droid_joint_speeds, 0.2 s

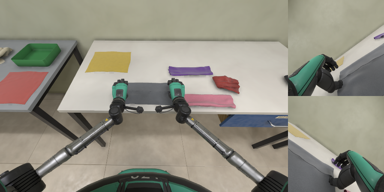R joints 10 28 -38 96 -54 -35 87, 561 -149 837, 68 1 -73, 73 0 68, 43, tips 15 17 124, 21 74 125, 4 74 125, -13 75 122, -28 77 109. L joints 15 26 -46 94 -56 -43 88, 556 105 838, 68 1 -73, -73 -1 -68, 40, tips 15 -19 124, 21 -74 126, 4 -74 125, -12 -75 121, -27 -76 109. Torso joints 310. Base. Head 0 49. Camera 104 0 1359, 61 0 -79, 0 -100 0

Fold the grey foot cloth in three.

[0.09, 0.28, -0.11, 0.46, 1.23, -0.42, -0.86, 0.57, 0.000, 0.016, 0.000, 0.000, 0.000, 0.000, 0.000, 0.000, 0.000, 0.000, 0.000, 0.000, 0.000, 0.000, 0.000, 0.00, 0.16, 0.03, 0.46, 1.02, -0.29, -0.82, 0.59, 0.000, 0.000, 0.000, 0.000, 0.000, 0.000, 0.000, 0.000, 0.000, 0.000, 0.000, 0.000, 0.000, 0.000, 0.000, 0.000, 0.000, 0.000, 0.00, 0.00, 0.00]
